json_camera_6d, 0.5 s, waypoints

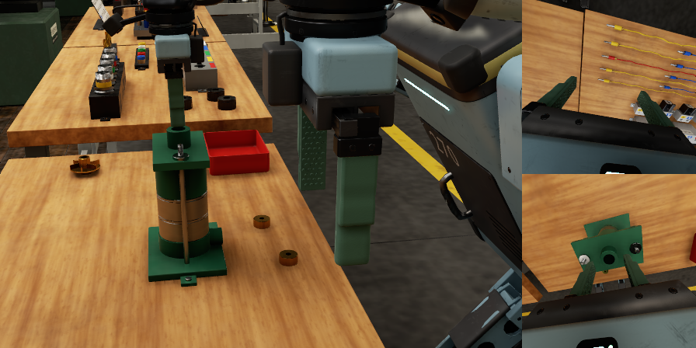R -127 -93 992, 2 93 36, -15 -36 92, 51. L 48 22 459, 1 93 37, 13 36 -92, 110. Base. Camera 516, -1 -93 -37
{"right": {"position": [-0.127, -0.093, 0.992], "rotation": [-0.989, 0.073, -0.132, -0.150, -0.355, 0.923], "gripper": 0.051}, "left": {"position": [0.048, 0.022, 0.459], "rotation": [0.991, -0.057, 0.120, 0.132, 0.362, -0.923], "gripper": 0.110}, "base": [0.000, 0.000, 0.000]}

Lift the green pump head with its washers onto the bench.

{"right": {"position": [-0.126, -0.058, 1.007], "rotation": [-0.988, 0.074, -0.134, -0.152, -0.355, 0.923], "gripper": 0.051}, "left": {"position": [0.048, 0.022, 0.459], "rotation": [0.991, -0.057, 0.120, 0.133, 0.362, -0.923], "gripper": 0.110}, "base": [0.000, 0.000, 0.000]}
